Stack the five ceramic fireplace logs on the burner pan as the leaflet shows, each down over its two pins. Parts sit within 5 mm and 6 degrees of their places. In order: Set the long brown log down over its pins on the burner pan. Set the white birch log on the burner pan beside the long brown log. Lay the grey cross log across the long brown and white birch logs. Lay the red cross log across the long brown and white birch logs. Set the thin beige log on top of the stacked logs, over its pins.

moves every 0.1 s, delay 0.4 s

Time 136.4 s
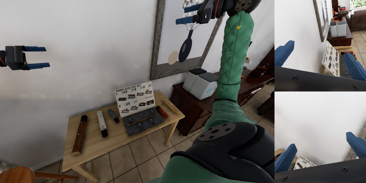C540 R555503401422518560551463578110e640610351 L385545372579514560551540423110e327600231 E469539

B499481445
B499485456
B500490471
B500496486
hold
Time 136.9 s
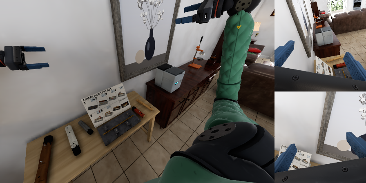C540 R554503401422517560551463578110e638609351 L384545371579515560550540423110e325600229 E469539

hold
hold
hold
hold
hold
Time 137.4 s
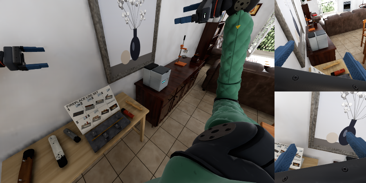C540 R553503401422518560551463578110e638609351 L383545371579515560551540423110e324600229 E469539

hold
hold
hold
R499498497 E501500
E514505
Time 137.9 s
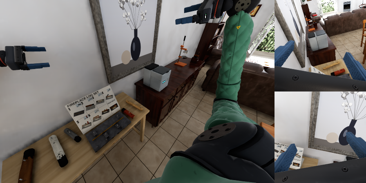C540 R554503401422518560551463578110e639610351 L384545372579515560551540423110e326600230 E469539

E542514
E576526
E605535
E618540
E612538
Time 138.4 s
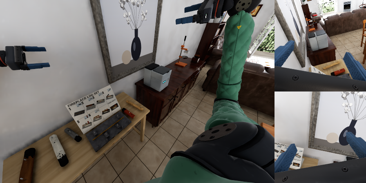C540 R556503401422518561552463577110e641610350 L386545373579514559550540423110e326600232 E470539

E587529
E552517
hold
hold
hold
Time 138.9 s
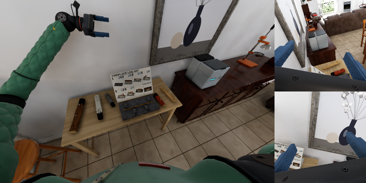C550 R633499355461518590583463543110e682606270 L470541414598515513506540408110e350596319 E499549

hold
hold
hold
R496506502 L494502498
R494516507 L489506498500499501500
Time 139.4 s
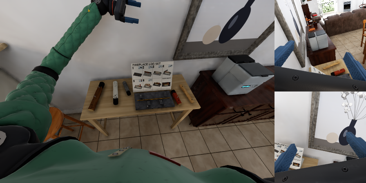C553 R654498331478518596589463527110e687605238 L504540417599515495490540409110e369595346 E509552

R492527512498501500500 L482510499499497503500
R490536516496501501500 L477512499498494505500
R488544519495502501500 L476514499497492507500
R488547520493503501500 L478513499497491508500
R489549521491503501500 L479513499496490509500
R489550521490503501500 L479513500496490509500
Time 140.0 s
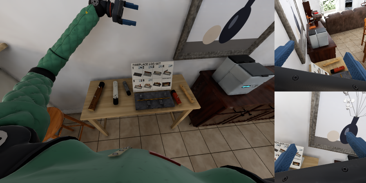C553 R651507335479519596589464527110e684610238 L499544417598518498492538408110e365595343 E509552

R488551522490504502500 L478513500496490509500
R488550522490504502500e495509496 L478513500495490508500
R487550521490503502500e495508498 L478512499495489508500
R488548521490503502500e496505500 L478513499495490508500
R488550521489504502500e497504501 L477513499494490508500
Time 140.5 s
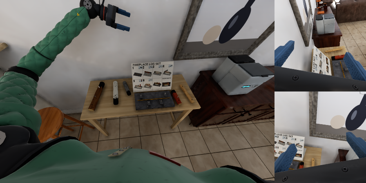C553 R646534347483533593591470527110e679622234 L488552417594533513503531405110e352587335 E509552

R488549521490504502500 L478513499494490508500
R488549520490504502500 L478512500494490508500
R489550521490504502500 L478513499494490508500
R489550521490503502500 L478513498494489508500
R489548520490503502500e492510515 L479513498493490507500
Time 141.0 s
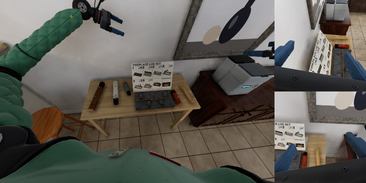C553 R640562359488549586594479525110e676627232 L477560417584548526517523404110e342579327 E509552

R489549519490504502500 L478513498493490507500
R489550519490504503500 L479513498493490507500
R489551519490504503500 L479513498493490507500
R489549518491503503500e486516520 L479512498493490506500
R490549518491503503500e484517521 L479513498492490506500
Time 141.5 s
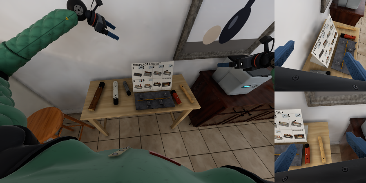C553 R634589371491564576597487522110e674631235 L466567417571562534533514407110e336573321 E509552

R490550518491504503500e482517521 L479513497492490506500
R490548517491504502500e483515519 L479513497492490505500
R490549516492503502500e481516518 L479515497492490505500
R492543515495502501500e483515514 L479514497493492504500
R493536512497501501500e485514511 L481512497495494503500
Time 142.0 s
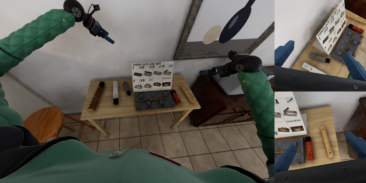C553 R628617382492577564598495518110e667638242 L455575417556575536549506413110e333570317 E509552

R495527509 L485510497
R497517506 L490507497499499501500
R499509503 L495503498
L499500498
hold
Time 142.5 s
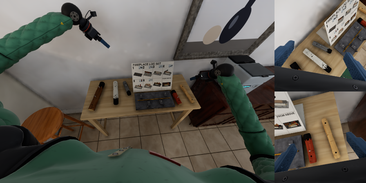C553 R623641390492583555599500514110e659645247 L444583416545582534561500421110e330568312 E509552

hold
L501498499
hold
R501498498 L501497498
R502497497 L502496498
L502497498
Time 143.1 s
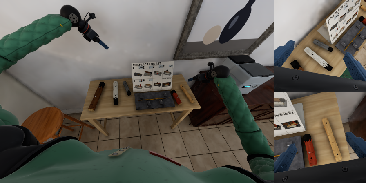C553 R623644392493583555599500514110e658647248 L442585415545583534561500421110e329568310 E509552

hold
hold
L497506496500499500477
L492515493
L486525490500497500500
L482534488500494501500e490502482
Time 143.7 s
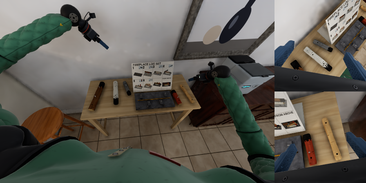C553 R623644391493583556599500514110e658647248 L442584415545583534561500421110e329568311 E509552

L478541486500489501500e489501479
L476543486500486501500e489501478
L475547485499485501500e489501478
L475545485499486500500
L475546485499485500500
